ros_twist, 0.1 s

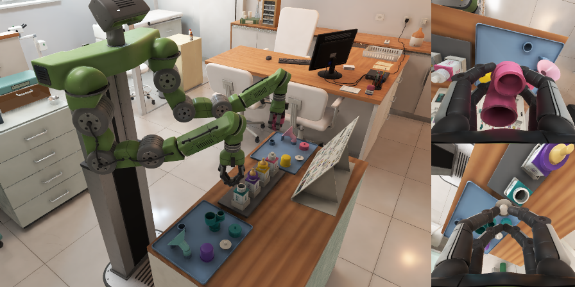R 472 50 172, 0 0 -100, 87 49 0, 10, tips 18 -12 146, 18 15 146, -18 5 147, -18 -6 146. L 478 537 172, 1 0 -100, -6 100 0, 22, tips 19 19 146, 18 -20 146, -18 -19 146, -18 19 145. Base. Camera 878 -792 952, -41 73 -55, 87 49 -1

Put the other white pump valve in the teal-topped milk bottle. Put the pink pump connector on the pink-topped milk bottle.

right_twist: {linear: {x: 0.001, y: -0.004, z: 0.000}, angular: {x: 0.00, y: 0.00, z: 0.00}}
right_gripper: {position: 0.000}
right_thumb: {thumb_x: 0.000, thumb_y: 0.000, thumb_z: 0.000}
right_index: {index_x: 0.000, index_y: 0.000, index_z: 0.000}
right_middle: {middle_x: 0.000, middle_y: 0.000, middle_z: 0.000}
right_ring: {ring_x: 0.000, ring_y: 0.000, ring_z: 0.000}
left_twist: {linear: {x: 0.001, y: -0.004, z: 0.001}, angular: {x: 0.00, y: 0.00, z: 0.00}}
left_gripper: {position: 0.007}
left_thumb: {thumb_x: 0.000, thumb_y: 0.000, thumb_z: 0.000}
left_index: {index_x: 0.000, index_y: 0.000, index_z: 0.000}
left_middle: {middle_x: 0.000, middle_y: 0.000, middle_z: 0.000}
left_ring: {ring_x: 0.000, ring_y: 0.000, ring_z: 0.000}
cmd_vel: {linear: {x: -0.020, y: 0.000}, angular: {z: 0.22}}
